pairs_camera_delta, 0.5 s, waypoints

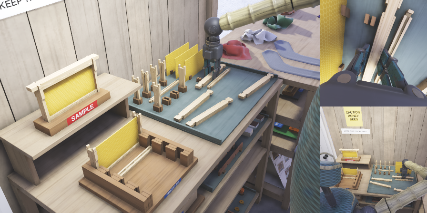R 249 -160 1539, 5 84 54, 81 29 -51, 32. Base. Camera 1614, -5 -84 -55

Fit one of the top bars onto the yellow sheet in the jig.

position x=+0 y=+0 z=+0 rotation rx=+0.2 ry=+0.5 rz=+0.3 grip=-32 | base forward=+0 left=+0 turn_left=+0.0
